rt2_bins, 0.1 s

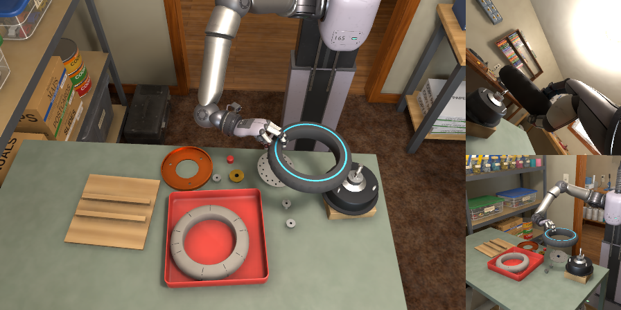R 537 -219 209, 32 73 -61, 23 56 79, 33, tips 12 15 104, 20 61 105, 6 60 105, -9 36 47. Base. Camera 1128 -301 984, -58 -3 -81, -5 100 0

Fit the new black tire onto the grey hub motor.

0 132 145 131 128 128 140 199 128 128 128 128 128 128 128 128 128 128 128 128 128 128 128
